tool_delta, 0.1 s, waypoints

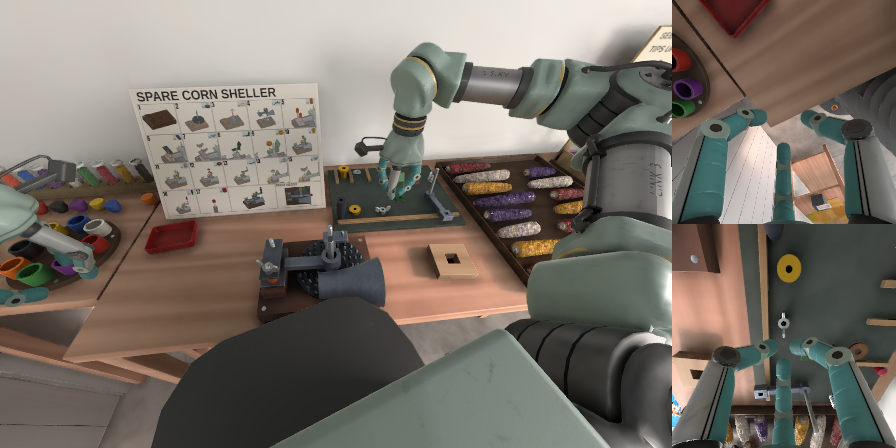R 139 347 434, 0 100 0, 38 1 92, 17, tips 0 -17 146, 14 8 146, -15 8 147. L -386 279 164, -1 100 1, 99 1 11, 45, tips 0 30 146, 27 -15 147, -26 -16 146. Base. Head -22 47. Camera 428, 0 73 68, 100 0 0

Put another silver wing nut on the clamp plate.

R496503522500500497501i501501500m500500500 L500499500500500500501t500500500i500500500m499499500 B500500500 E501500
